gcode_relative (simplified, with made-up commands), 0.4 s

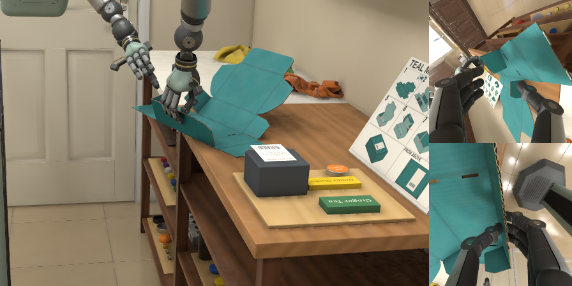R 428 -41 938, -2 22 -98, -93 -35 -6, 0, tips 0 -3 144, 23 10 146, 0 13 145, -23 15 145. L 378 221 981, 28 -83 -48, 52 55 -65, 59, tips 0 39 145, 23 -38 146, 0 -38 147, -23 -39 147. Base. Camera 73 -1895 1489, 23 92 -32, 97 -22 5

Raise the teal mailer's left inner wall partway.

T2 G91 G1 X-25.5 Y57.3 Z-48.9 A-19.8 B25.0 C10.4 S60.1
